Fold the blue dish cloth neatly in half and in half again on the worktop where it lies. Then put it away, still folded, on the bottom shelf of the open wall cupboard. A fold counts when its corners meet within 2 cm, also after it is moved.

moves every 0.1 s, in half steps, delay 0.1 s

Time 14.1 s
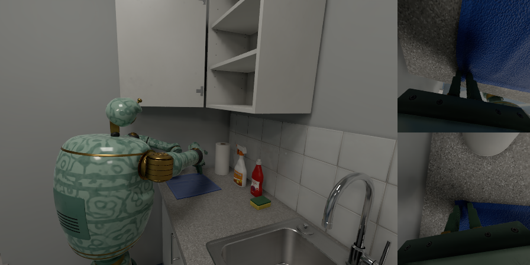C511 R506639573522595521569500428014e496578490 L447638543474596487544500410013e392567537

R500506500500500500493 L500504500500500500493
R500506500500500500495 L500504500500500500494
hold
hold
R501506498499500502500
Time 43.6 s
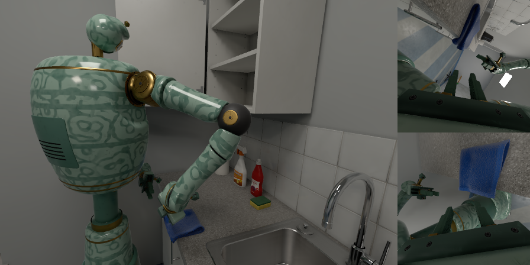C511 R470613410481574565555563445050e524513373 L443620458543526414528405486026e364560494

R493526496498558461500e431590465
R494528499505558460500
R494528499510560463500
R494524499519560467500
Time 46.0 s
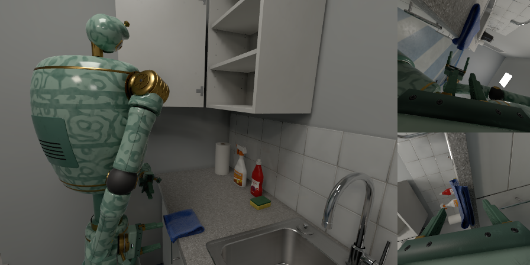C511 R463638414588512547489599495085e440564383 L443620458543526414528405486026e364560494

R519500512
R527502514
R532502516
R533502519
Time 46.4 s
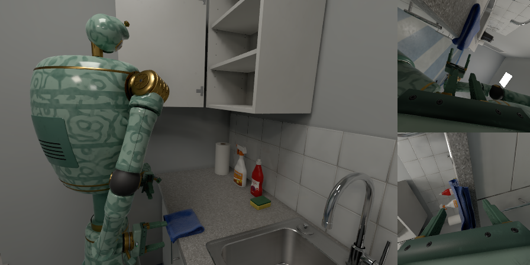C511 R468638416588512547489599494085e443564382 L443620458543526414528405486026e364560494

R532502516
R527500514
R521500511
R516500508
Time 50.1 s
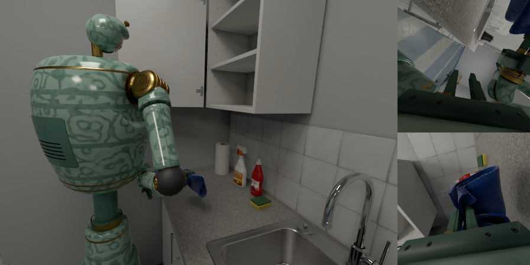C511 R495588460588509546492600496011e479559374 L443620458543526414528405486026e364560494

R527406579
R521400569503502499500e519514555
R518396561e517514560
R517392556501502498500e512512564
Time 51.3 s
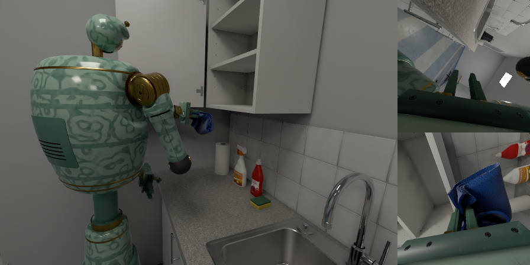C511 R505517495591509541492600496011e482565426 L443620458543526414528405486026e364560494

R502380528e479444629
R502390526e482436614
R502396523502502501500e485432600
R501410521e490432582
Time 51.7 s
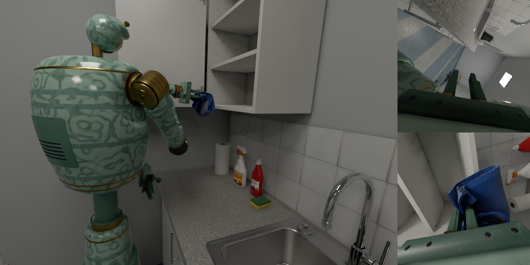C511 R505492501591510539491600496011e477554454 L443620458543526414528405486026e364560494

R500428518
R500460509501502498500
R499486502
hold
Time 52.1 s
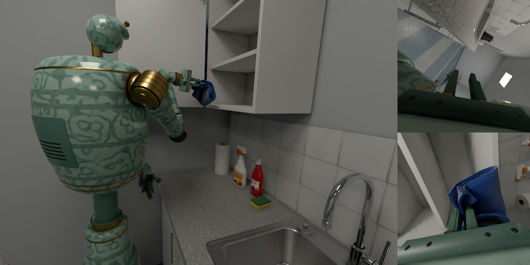C511 R505479504592510538491600496011e474542468 L443620458543526414528405486026e364560494

hold
hold
hold
hold
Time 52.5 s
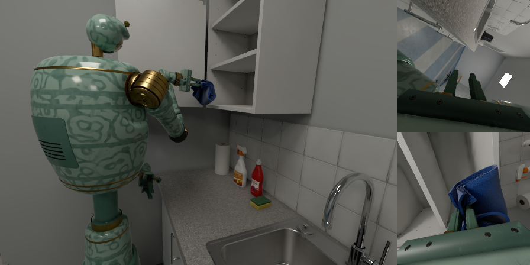C511 R505479504592509538492600496011e475541468 L443620458543526414528405486026e364560494

hold
hold
hold
hold
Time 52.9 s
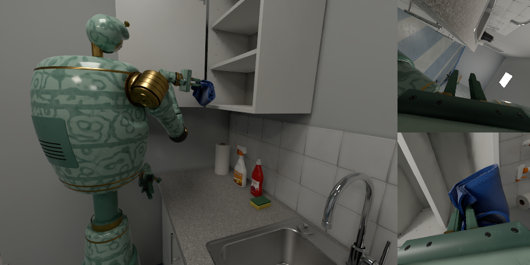C511 R505479504592509538492600496011e475542468 L443620458543526414528405486026e364560494

hold
hold
hold
hold
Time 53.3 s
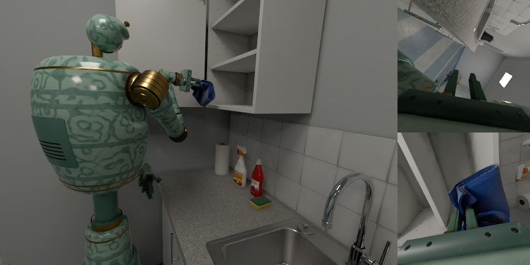C511 R505479504592509538492600496011e475542468 L443620458543526414528405486026e364560494

hold
hold
hold
hold
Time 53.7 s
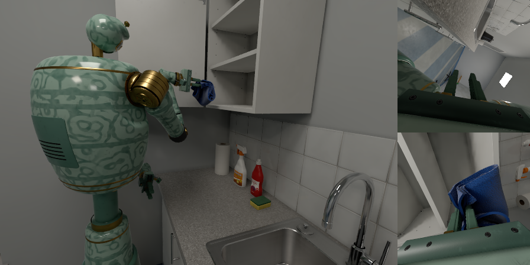C511 R505479504592509538492600496011e475542468 L443620458543526414528405486026e364560494

hold
R530492490511506497500
R559488485519512494500
R581490494516512495500
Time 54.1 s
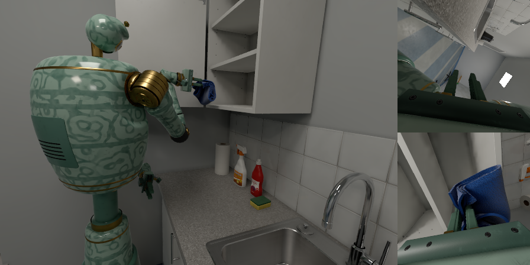C511 R509478503593506535493600502011e477542467 L443620458543526414528405486026e364560494

R588494511509508496500
R590494521506504496500
R587496527e564484472 L498498499
R585496528e561480473
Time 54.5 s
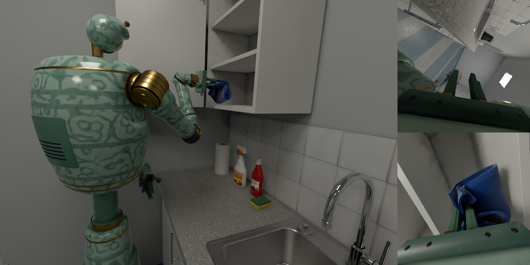C511 R529477506595501530496600508011e491541461 L443620458543526414528405486026e364560494

R587498528
R586500530503498499500
R586498533
R587498533
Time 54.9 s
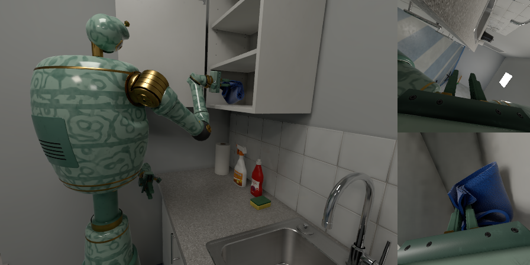C511 R548477513595501530496600509011e503536456 L443620458543526414529405486026e364560494

R585498532
R581500530
R575500529
R560498524
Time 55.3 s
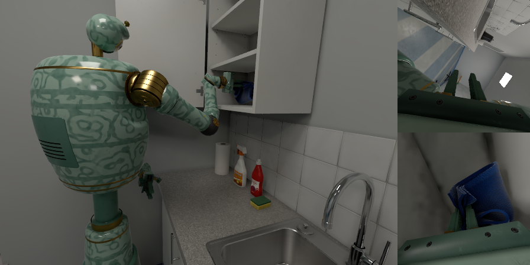C511 R567477520595501530496600509011e511529453 L443620458543526414528405486026e364560494

R543500517
R511512501497500505500
R480526487495500509500e496516495
R464530477494500512500
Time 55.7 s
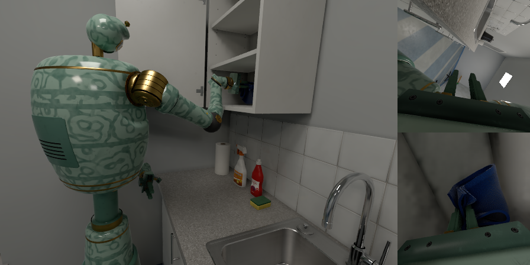C511 R574479522595504530494600508011e514525452 L443620458543526414529405486026e364560494

R464532475492500516500
R464530473491500518500
R464530468490500520500
R466530465489500521500
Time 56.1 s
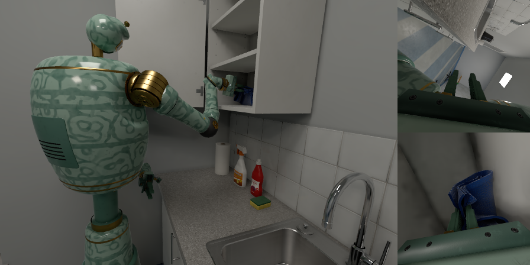C511 R566486516594516530483598502011e510531452 L443620458543526414529405486026e363561494

R467528463490500524500
R469528460489500526500
R474526455486500527500
R479524453486500527500
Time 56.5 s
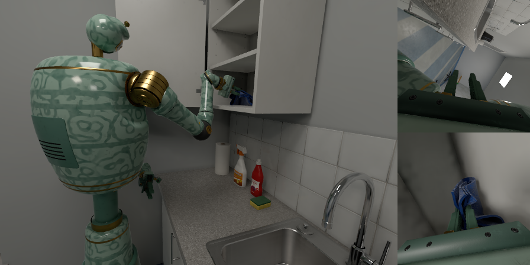C511 R559492507589534529466594494011e503536456 L443620458543526414528405486026e363561494

R482522455486500527500
R485520459487498525500
R489518465489498521500
R494510481494500512500
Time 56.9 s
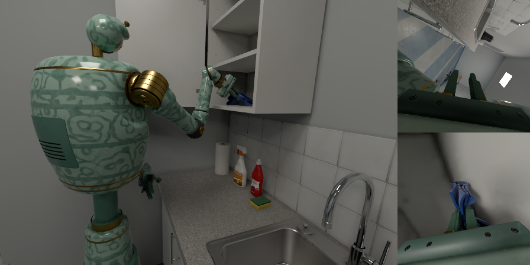C511 R556496498581552526450585485011e495535463 L443620458543526414528405486026e363561494

R496502494497500505500
hold
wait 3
R501498498
R501498498499500502500
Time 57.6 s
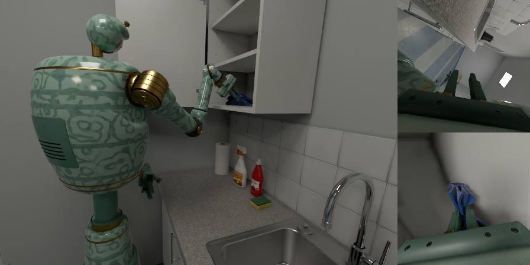C511 R555497497579556525447583483011e493534466 L443620458543526414528405486026e363561494

hold
R498498499
hold
R498498499500500500540
R498500499500500500540
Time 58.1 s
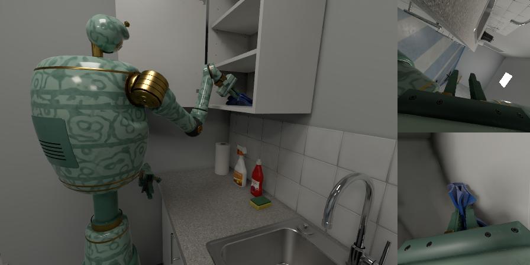C511 R555497496579556525446583483011e493534466 L443620458543526414528405486026e363561494

R501500498500500500540
R500500500500500500520
hold
R498498499
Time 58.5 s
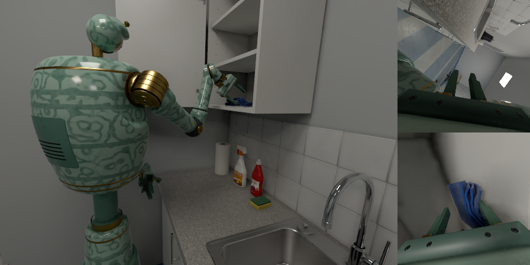C511 R555497496579556525447583483070e493534466 L443620458543526414528405486026e363561494

hold
hold
R495500497
R464500486498500504500
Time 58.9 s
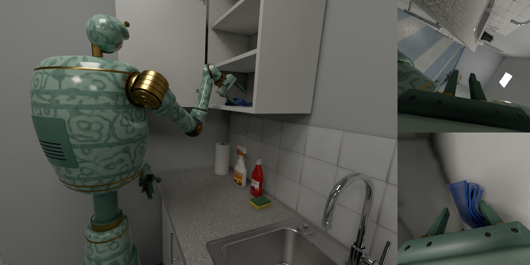C511 R555497496579556525447583483070e493534466 L443620458543526414528405486026e363561494

R428498474496500507500
R401492465496502507500e400488550
R387488458497502505500e388482548
R389486457
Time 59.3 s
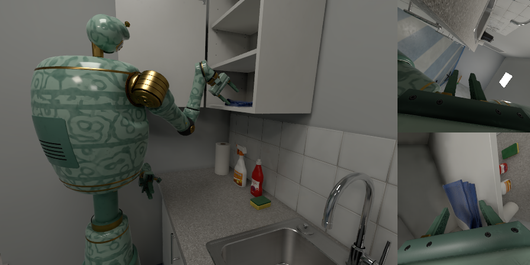C511 R542496492577559524444581482070e480533473 L443620458543526414529405486026e364561494

R402484459
R419484465498502499500
R433488473
R461494484500500500500 L500500500
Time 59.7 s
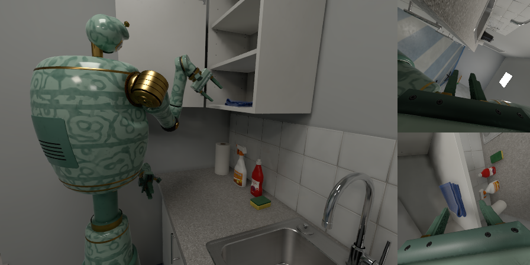C511 R520492483577559524444581482070e461530478 L443620458543526414528405486026e364561494

hold
hold
hold
hold
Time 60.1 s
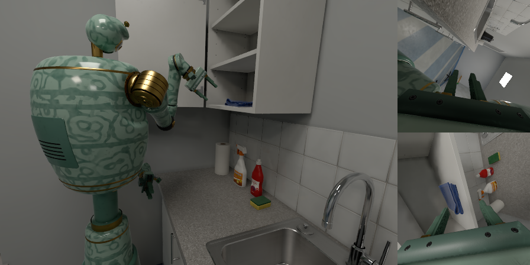C511 R515492481577559524444581482070e457529478 L443620458543526414528405486026e364561494

hold
R496498498
hold
hold
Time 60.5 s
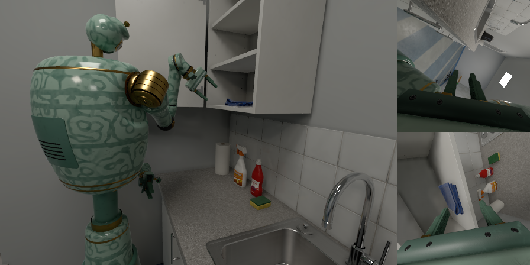C511 R515492481577559524444581482070e457529479 L443620458543526414528405486026e364561494

R500500500
hold
hold
R522506491499498497460
R549512483501496494460
